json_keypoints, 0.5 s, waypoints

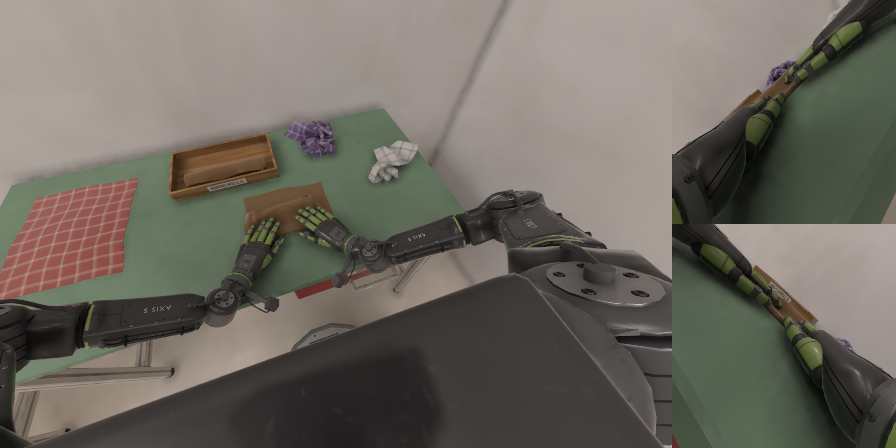R 420 -74 803, 41 23 -88, 76 45 47, 30, tips 56 104 74, 27 143 97, 4 154 102, -18 145 97, -40 123 85. L 415 78 802, 41 -22 -89, -77 44 -46, 30, tips 55 -104 75, 27 -144 97, 4 -153 102, -18 -141 102, -40 -123 85. Base. Head -18 58. Camera 88 -22 1428, 50 -16 -85, -31 -95 0
{"right": {"points": [370.7, -101.7, 908.5, 400.7, -84.9, 790.9, 438.6, -62.6, 814.3], "thumb": [55.7, 103.7, 74.4], "index": [26.8, 143.3, 97.0], "middle": [4.2, 153.6, 102.0], "ring": [-17.5, 145.1, 97.4], "little": [-39.7, 123.0, 85.2]}, "left": {"points": [365.8, 104.7, 907.9, 395.7, 88.9, 790.1, 434.0, 67.3, 813.2], "thumb": [55.4, -103.8, 74.7], "index": [26.7, -143.6, 96.9], "middle": [4.1, -153.3, 102.1], "ring": [-17.6, -141.3, 102.0], "little": [-40.1, -122.9, 84.9]}, "base": [0.0, 0.0, 0.000], "head": [-0.316, 1.012]}

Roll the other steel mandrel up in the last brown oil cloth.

{"right": {"points": [383.9, -101.8, 905.4, 414.1, -85.0, 787.9, 451.7, -62.8, 811.0], "thumb": [55.3, 103.4, 75.3], "index": [26.7, 142.9, 97.2], "middle": [4.2, 152.7, 102.5], "ring": [-17.6, 145.0, 97.8], "little": [-39.9, 123.1, 84.9]}, "left": {"points": [379.0, 105.1, 904.7, 408.6, 89.4, 786.8, 447.2, 67.6, 810.0], "thumb": [55.5, -104.2, 75.0], "index": [26.6, -143.6, 97.0], "middle": [4.0, -153.1, 102.3], "ring": [-17.2, -144.5, 97.7], "little": [-40.1, -122.6, 85.0]}, "head": [-0.314, 1.012]}
